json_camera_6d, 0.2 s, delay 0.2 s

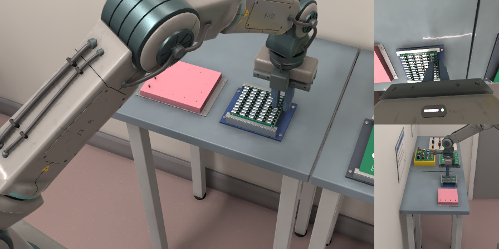R 191 -45 1092, 5 65 75, 90 29 -32, 13. Camera 1651, -5 -65 -76
{"arm": {"position": [0.191, -0.045, 1.092], "rotation": [0.425, -0.699, 0.575, 0.903, 0.290, -0.316], "gripper": 0.013}}

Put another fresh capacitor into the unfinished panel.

{"arm": {"position": [0.168, -0.062, 1.084], "rotation": [0.426, -0.699, 0.575, 0.903, 0.291, -0.316], "gripper": 0.013}}
